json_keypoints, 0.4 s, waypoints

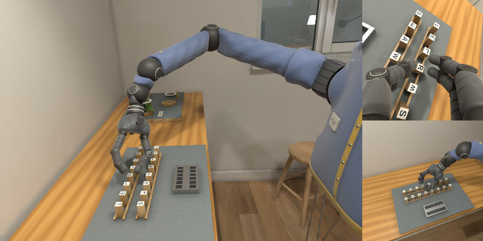R 789 -29 93, 6 65 -76, 90 30 32, 22, tips 0 -23 177, 15 21 178, -15 21 178. Base. Camera 558 710 543, 7 -93 -37, -100 -5 -6
{"arm": {"points": [782.0, -106.7, 183.6, 770.1, -35.1, 85.8, 807.6, -22.5, 99.4], "thumb": [0.0, -23.2, 176.6], "index": [15.2, 21.2, 178.1], "middle": [-15.2, 21.2, 178.1]}, "base": [0.0, 0.0, 0.000]}

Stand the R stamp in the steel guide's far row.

{"arm": {"points": [781.3, -104.0, 162.4, 772.0, -31.4, 65.6, 804.8, -20.4, 77.6], "thumb": [0.0, -20.2, 176.1], "index": [15.2, 18.7, 177.6], "middle": [-15.2, 18.7, 177.6]}, "base": [-0.1, 0.7, 0.000]}
